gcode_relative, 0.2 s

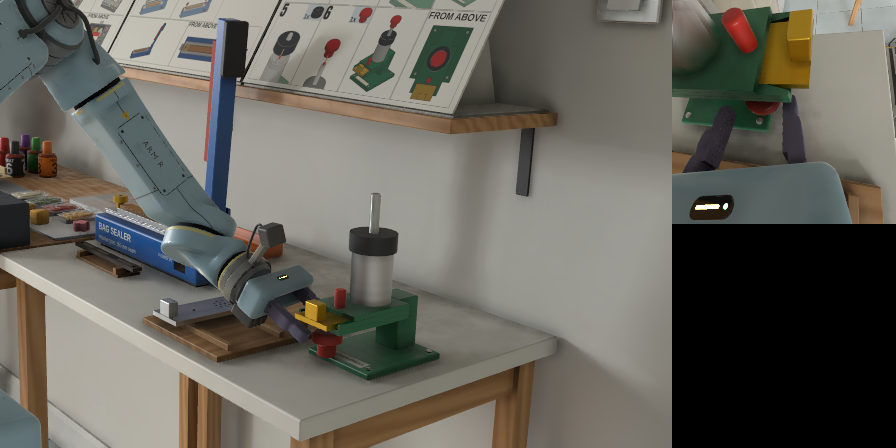R 564 1 40, 19 -88 -44, -98 -21 0, 52. Base. Camera -140 -811 425, 66 72 -23, 74 -67 5

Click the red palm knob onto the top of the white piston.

G91 G1 X3.5 Y-10.7 Z-5.2
